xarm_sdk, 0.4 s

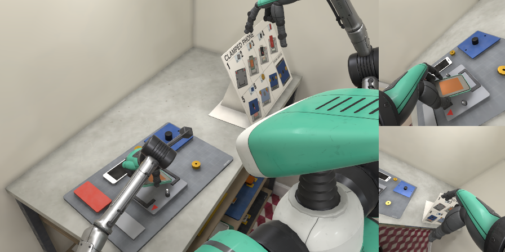R 453 -271 410, 0 0 -100, 100 0 0, 96, tips 15 -12 123, 23 106 124, 6 106 125, -10 40 66, -21 39 59. L 504 109 86, 2 -10 -100, -100 -7 -1, 35, tips 15 -12 125, 15 -79 125, 6 -45 63, -10 -42 56, -22 -42 51. Base. Camera -58 425 795, 59 -49 -64, -65 -76 -1
right.set_servo_cartesian([453.3, -271.0, 409.6, -179.9, 0.0, 90.0])
right.set_gripper_position(850)
right.move_thumb(15.1, -12.3, 123.0)
right.move_index(23.2, 105.5, 124.3)
right.move_middle(6.1, 106.3, 125.3)
right.move_ring(-10.0, 40.1, 66.3)
right.move_little(-21.1, 39.1, 59.3)
left.set_servo_cartesian([504.3, 108.7, 86.2, -179.4, -5.6, -86.3])
left.set_gripper_position(307)
left.move_thumb(14.8, -12.2, 124.5)
left.move_index(14.8, -79.1, 125.3)
left.move_middle(6.3, -44.6, 62.6)
left.move_ring(-10.4, -42.0, 56.2)
left.move_little(-22.1, -42.1, 50.8)
base.move(0.0, 0.0, 0.0)

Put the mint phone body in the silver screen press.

right.set_servo_cartesian([452.9, -270.3, 410.2, -179.9, -0.1, 90.0])
right.move_thumb(14.9, -12.0, 123.1)
right.move_index(23.1, 105.6, 124.2)
right.move_middle(5.9, 106.3, 125.3)
right.move_ring(-10.2, 40.3, 66.6)
right.move_little(-20.8, 39.1, 59.3)
left.set_servo_cartesian([506.3, 102.6, 47.9, -179.9, -5.5, -80.5])
left.set_gripper_position(174)
left.move_thumb(16.9, -36.9, 120.4)
left.move_index(17.1, -55.4, 121.1)
left.move_middle(6.3, -44.7, 62.6)
left.move_ring(-10.6, -42.2, 56.1)
left.move_little(-21.5, -41.7, 50.9)
base.move(0.0, -0.1, 0.0)
